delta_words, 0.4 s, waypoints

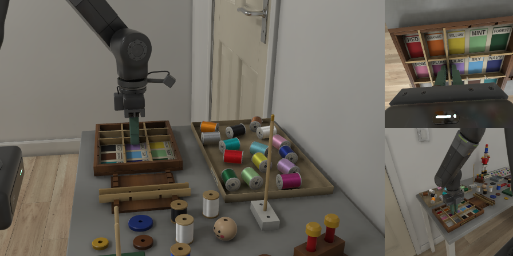R -136 447 1029, 0 100 0, 17 0 -99, 14. Base. Camera 471, 0 38 93, 100 -1 0

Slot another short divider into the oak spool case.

R right 1 up 21 near 1 B500500500
